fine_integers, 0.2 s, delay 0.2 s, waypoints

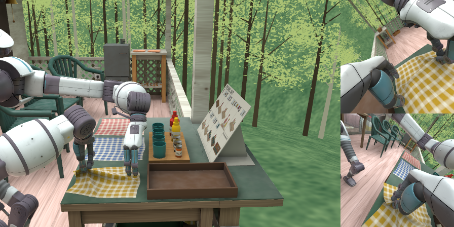R 625 -85 62, -1 0 -100, -29 96 0, 0, tips 22 44 153, 34 57 153, 6 56 152. L 797 -32 59, 0 0 -100, -28 96 0, 58, tips 21 -19 153, 30 -97 155, 6 -97 155. Base. Camera 1215 -1056 633, -24 92 -31, 97 26 1
62477,-8483,6195,4556,-31007,-25,0,2166,4351,15257,3353,5729,15327,567,5609,15249,79673,-3205,5934,-4501,31060,39,5833,2078,-1854,15327,3017,-9724,15468,579,-9731,15459,0,0,0

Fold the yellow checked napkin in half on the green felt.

62477,-8484,6191,4452,-31057,-25,0,2421,6497,14495,2888,4510,14778,622,5279,15075,79455,-3400,5613,-4500,31070,117,5827,2087,-1879,15333,3013,-9749,15469,606,-9785,15477,0,0,0
